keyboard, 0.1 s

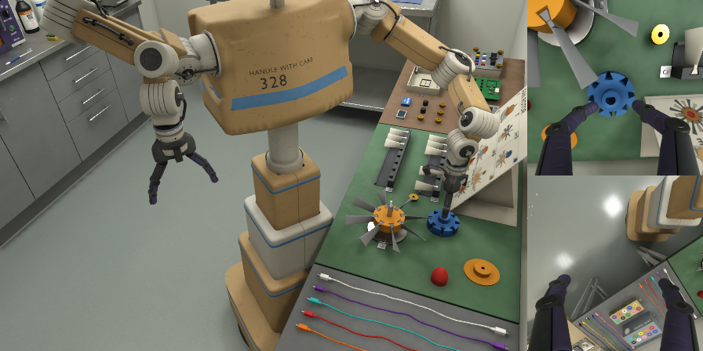R -233 642 756, 0 100 0, 90 0 43, 126, tips 0 -74 146, 0 74 147. L 482 955 960, 1 100 0, 42 0 91, 49, tips 0 33 146, 0 -33 146. Base. Camera 1809, -5 63 77, 100 8 0

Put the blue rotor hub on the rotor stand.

L> f2 s1 x1
